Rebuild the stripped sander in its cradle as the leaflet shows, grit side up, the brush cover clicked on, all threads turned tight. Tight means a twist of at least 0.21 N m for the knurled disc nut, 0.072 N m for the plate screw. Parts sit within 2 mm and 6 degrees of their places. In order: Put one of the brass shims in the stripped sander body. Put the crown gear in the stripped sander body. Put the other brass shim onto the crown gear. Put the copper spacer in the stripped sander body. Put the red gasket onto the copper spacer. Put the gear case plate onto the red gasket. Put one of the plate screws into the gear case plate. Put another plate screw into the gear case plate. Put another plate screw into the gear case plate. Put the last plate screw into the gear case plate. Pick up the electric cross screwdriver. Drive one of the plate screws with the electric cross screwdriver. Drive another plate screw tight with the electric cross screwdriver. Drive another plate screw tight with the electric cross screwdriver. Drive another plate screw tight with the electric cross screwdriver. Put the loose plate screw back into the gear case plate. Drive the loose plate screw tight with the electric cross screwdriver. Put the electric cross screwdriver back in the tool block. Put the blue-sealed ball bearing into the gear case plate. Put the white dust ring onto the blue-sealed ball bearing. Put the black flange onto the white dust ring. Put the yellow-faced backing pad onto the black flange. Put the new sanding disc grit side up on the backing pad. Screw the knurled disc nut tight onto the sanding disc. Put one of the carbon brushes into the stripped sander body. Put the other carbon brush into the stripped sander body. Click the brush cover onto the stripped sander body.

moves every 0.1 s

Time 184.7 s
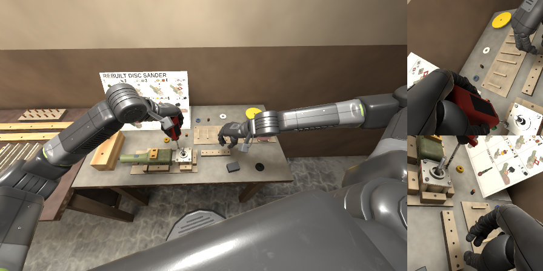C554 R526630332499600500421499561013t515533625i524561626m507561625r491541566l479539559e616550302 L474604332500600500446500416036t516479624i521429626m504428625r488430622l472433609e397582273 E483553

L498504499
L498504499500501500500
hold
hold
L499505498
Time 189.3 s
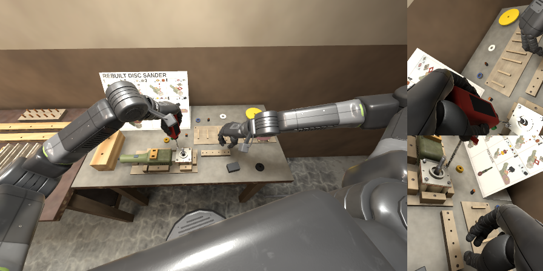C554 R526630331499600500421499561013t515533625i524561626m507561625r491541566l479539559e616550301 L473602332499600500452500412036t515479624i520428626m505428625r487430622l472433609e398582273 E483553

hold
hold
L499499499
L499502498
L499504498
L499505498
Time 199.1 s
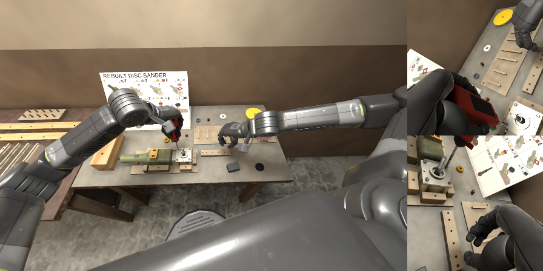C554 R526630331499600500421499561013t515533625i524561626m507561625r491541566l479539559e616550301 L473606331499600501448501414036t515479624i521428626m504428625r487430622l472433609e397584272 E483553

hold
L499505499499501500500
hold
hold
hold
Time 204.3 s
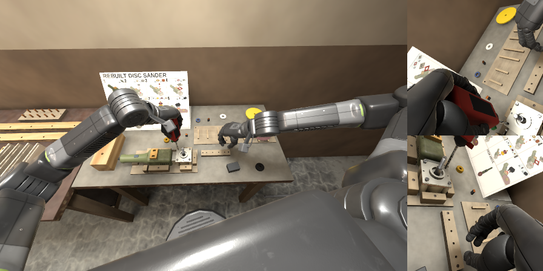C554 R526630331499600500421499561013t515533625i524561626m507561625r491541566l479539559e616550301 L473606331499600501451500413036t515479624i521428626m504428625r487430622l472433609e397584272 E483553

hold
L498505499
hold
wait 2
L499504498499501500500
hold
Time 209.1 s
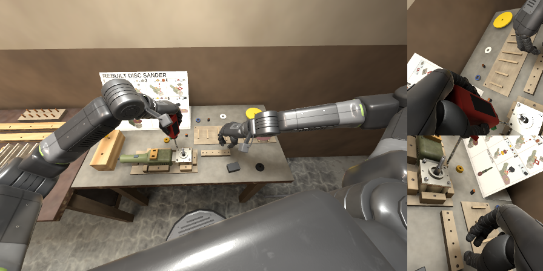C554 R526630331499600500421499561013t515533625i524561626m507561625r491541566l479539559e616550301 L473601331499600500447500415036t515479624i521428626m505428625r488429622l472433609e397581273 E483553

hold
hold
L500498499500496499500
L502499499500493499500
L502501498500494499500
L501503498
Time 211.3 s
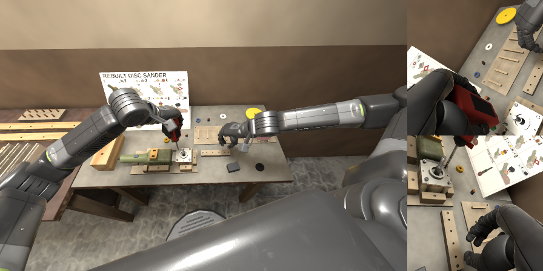C554 R526630331499600500421499561013t515533625i524561626m507561625r491541566l479539559e616550301 L473606331500600500451500413036t515479624i521428626m505428625r488429622l472433609e398584272 E483553

L499503499
L499503499500501500500
L499504499t502463487m499512497r500505499
hold
hold
L499505499
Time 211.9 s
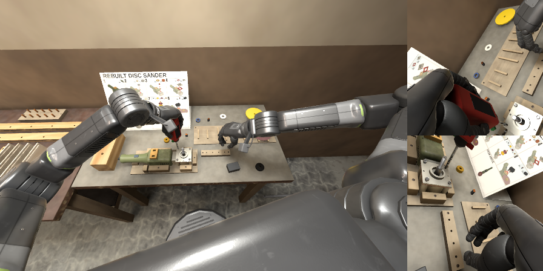C554 R526630331499600500421499561013t515533625i524561626m507561625r491541566l479539559e616550301 L474606331500600500450500413036t515479624i520428626m504428625r488429622l472433609e398584272 E483553

L499505499500501500500
hold
L498504499499501500500
hold
L498505499
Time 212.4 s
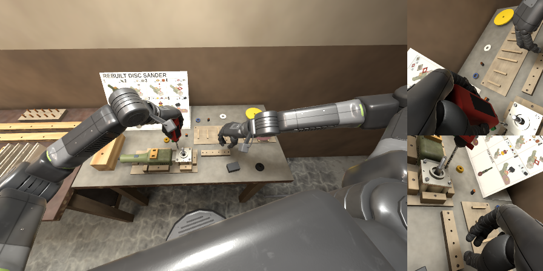C554 R526630331499600500421499561013t515533625i524561626m507561625r491541566l479539559e616550301 L474606331500600500449500414036t515479624i520428626m504428625r487429622l472433609e398584272 E483553

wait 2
L498504499500501500500
hold
L498505499
hold
L499504499499501500500
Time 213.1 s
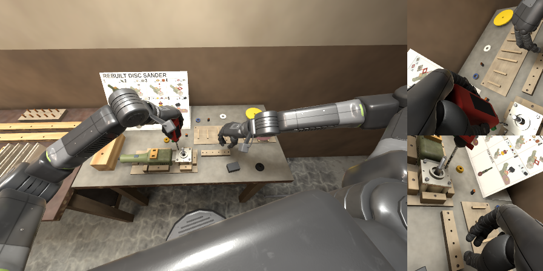C554 R526630331499600500421499561013t515533625i524561626m507561625r491541566l479539559e616550301 L474606331500600501449501414036t516479624i520428626m504428625r487430622l472433609e397584272 E483553

hold
L498505499
L498505499
hold
hold
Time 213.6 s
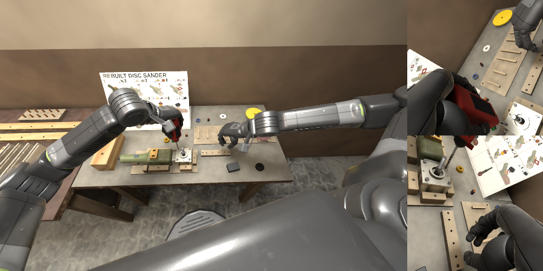C554 R526630331499600500421499561013t515533625i524561626m507561625r491541566l479539559e616550301 L474606331500600500448500414036t516479624i520428626m504428625r487430622l472433609e397584272 E483553

hold
hold
hold
L498504499500501500500t499463486m501512496
hold
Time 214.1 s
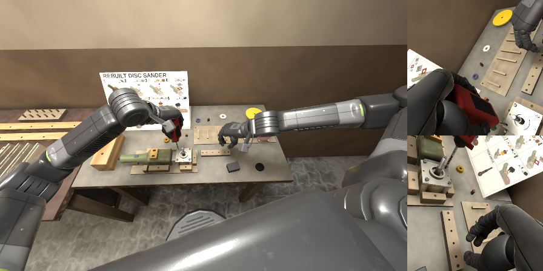C554 R526630331499600500421499561013t515533625i524561626m507561625r491541566l479539559e616550301 L474606331500600500448500415036t516479624i520428626m504428625r487430622l472433609e397584272 E483553

hold
L499505499499501500500
hold
hold
hold
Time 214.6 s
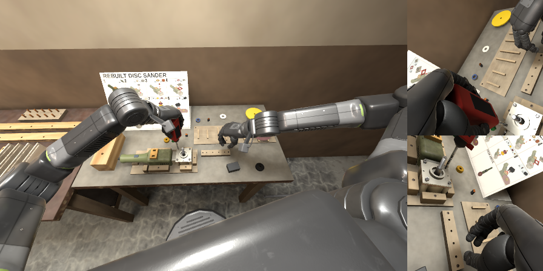C554 R526630331499600500421499561013t515533625i524561626m507561625r491541566l479539559e616550301 L474606331500600500447500415036t515479624i520428626m504428625r487430622l472433609e397584272 E483553

hold
hold
hold
hold
hold
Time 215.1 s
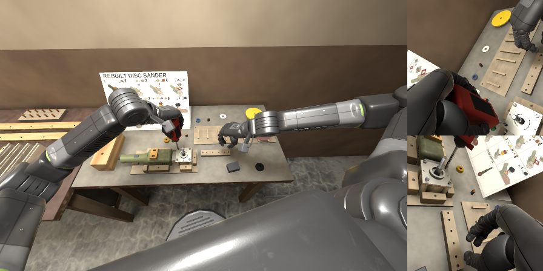C554 R526630331499600500421499561013t515533625i524561626m507561625r491541566l479539559e616550301 L474606331500600500447500415036t515479624i520428626m504428625r487430622l472433609e397584272 E483553

hold
hold
hold
hold
L498490499
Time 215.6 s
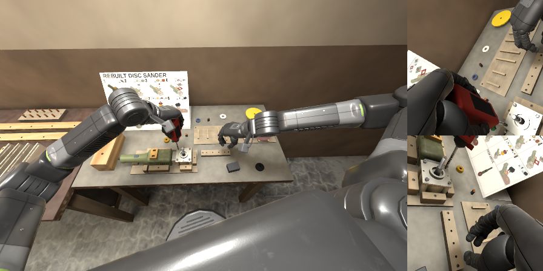C554 R526630331499600500421499561013t515533625i524561626m507561625r491541566l479539559e616550301 L474606331500600500447500415036t515479624i520428626m504428625r487430622l472433609e397584272 E483553

L498479499
L499477499
hold
hold
hold
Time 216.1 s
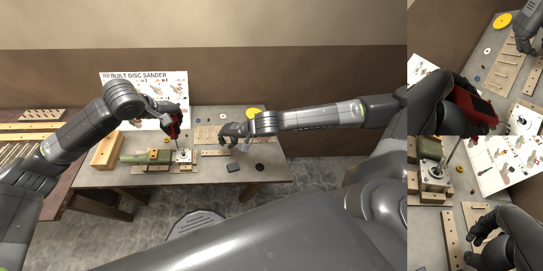C554 R526630331499600500421499561013t515533625i524561626m507561625r491541566l479539559e616550301 L473601331500600500447500415036t514479624i521428626m504428625r487429622l472433609e397581273 E483553

L499498499
L494495499
L485489498
L474488492500499500500
L466493484500497500500
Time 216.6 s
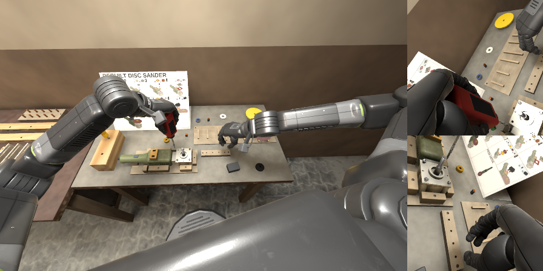C554 R526630331499600500421499561013t515533625i524561626m507561625r491541566l479539559e616550301 L469598330500600500447500415036t514479624i521428626m504428625r487429622l472433609e394580271 E483553

L478499475500496500500
L505501470500496500500
L528503471500497500500
L532507478
L523507487500499500500t502464487r501506499
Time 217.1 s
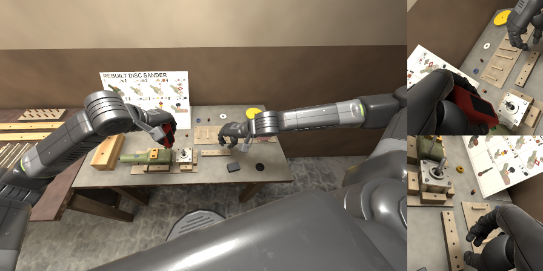C554 R527630331499600500421499561013t515533625i524561626m507561625r491541566l479539559e616550301 L471600319500600500452500412036t514479624i521428626m504428625r487429622l472433609e393583268 E483553

hold
hold
hold
hold
L500498500
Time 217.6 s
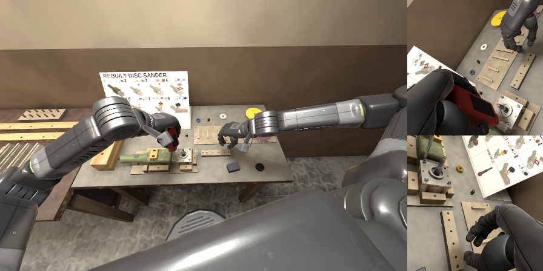C554 R526630331499600500421499561013t515533625i524561626m507561625r491541566l479539559e616550301 L473601318500600500452500412036t514479624i521428626m504428625r487429622l472433609e394584269 E483553

hold
L500500500
L499502500t503464487
L499502499
hold
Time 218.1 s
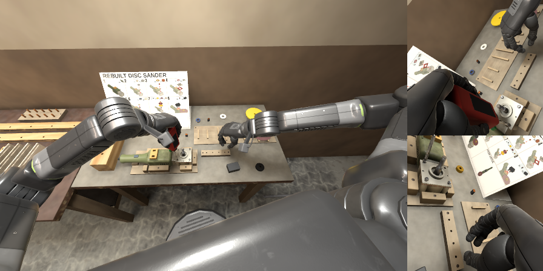C554 R526630331499600500421499561013t515533625i524561626m507561625r491541566l479539559e616550301 L473602318500600500452500412036t515479624i521428626m504428625r487429622l472433609e394584268 E483553

hold
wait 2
L499501499
L499503499
L499506499
hold
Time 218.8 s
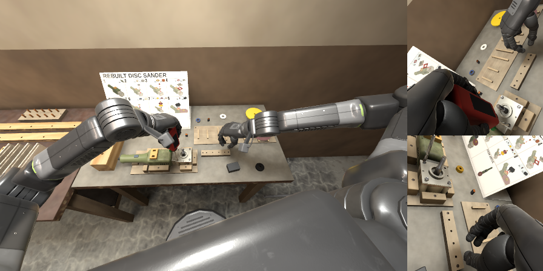C554 R526630331499600500421499561013t515533625i524561626m507561625r491541566l479539559e616550301 L474602318500600500452500412036t515479624i521428626m504428625r487430622l472433609e394585269 E483553

hold
L498505499499501500500
hold
hold
L498504499
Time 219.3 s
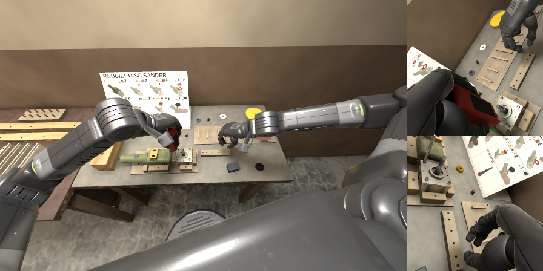C554 R526630331499600500421499561013t515533625i524561626m507561625r491541566l479539559e616550301 L474602318500600500451500413036t515479624i521428626m504428625r487430622l472433609e394585269 E483553

L498504499500501500500
hold
L498505499
hold
hold
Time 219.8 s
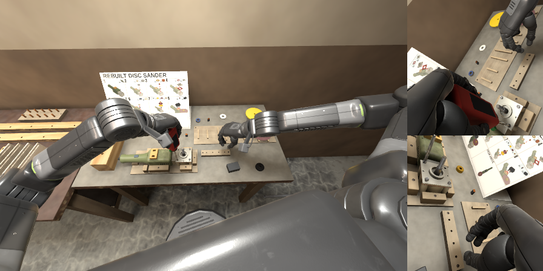C554 R526630331499600500421499561013t515533625i524561626m507561625r491541566l479539559e616550302 L473603318500600500451500413036t515479624i521428626m504428625r487430622l472433609e394585268 E483553

hold
L499504499500501500500
hold
L498505499
L498505499
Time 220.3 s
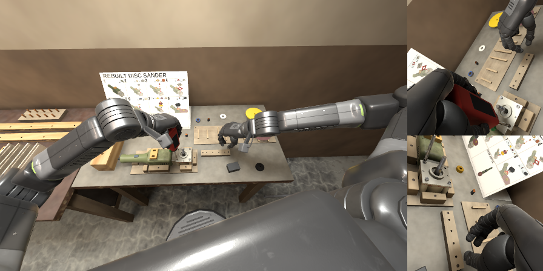C554 R526630331499600500421499561013t515533625i524561626m507561625r491541566l479539559e616550301 L474603318500600500450501414036t515479624i521428626m504428625r487430622l472433609e394585268 E483553

hold
L498504499499501500500
hold
L498505499
hold
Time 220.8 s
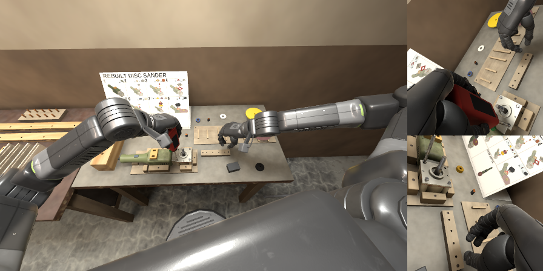C554 R526630331499600500421499561013t515533625i524561626m507561625r491541566l479539559e616550301 L474603318500600500449500414036t515479624i521428626m504428625r487430622l472433609e394585268 E483553

hold
L498504499500501500500
hold
hold
L499505499
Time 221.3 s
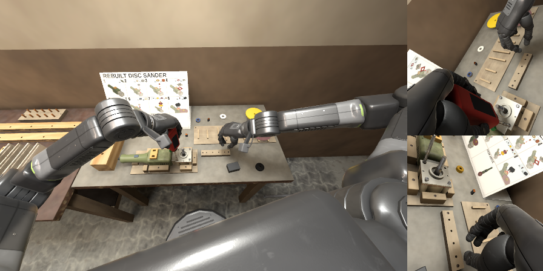C554 R526630331499600500421499561013t515533625i524561626m507561625r491541566l479539559e616550301 L474603318500600500448500415036t515479624i521428626m504428625r487430622l472433609e394585268 E483553

hold
hold
L498505499500501500500
hold
hold
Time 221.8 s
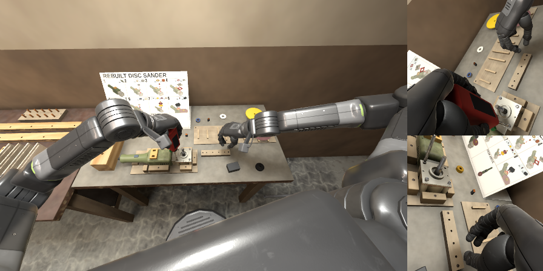C554 R526630332499600500421499561013t515533625i524561626m507561625r491541566l479539559e616550301 L474603318500600501447501415036t515479624i521428626m504428625r487430622l472433609e394585268 E483553

hold
L498504499
L498504499499501500500
hold
L498505499
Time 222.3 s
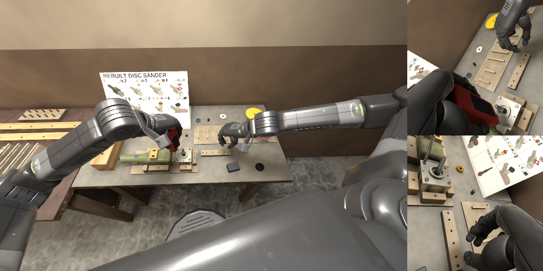C554 R526630331499600500421499561013t515533625i524561626m507561625r491541566l479539559e616550301 L474603318500600500447500416036t515479624i521428626m504428625r487430622l472433609e394585268 E483553

hold
hold
hold
L498504499500501500500
hold
